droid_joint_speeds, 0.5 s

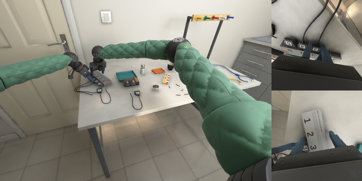R joints 97 26 -105 72 -93 58 30, 1042 -106 36, 39 13 -91, 32 -95 0, 82. L joints 91 20 -97 69 104 -58 -24, 993 -48 25, 15 -44 -89, 93 36 -1, 31. Torso joints 516. Camera 146 -37 491, 74 -33 -59, -41 -91 0

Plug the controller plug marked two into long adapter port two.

[0.01, 0.00, -0.01, 0.00, 0.02, 0.00, 0.00, 0.26, 0.06, 0.08, -0.01, 0.11, -0.01, -0.02, 0.08, 0.67, 0.009]
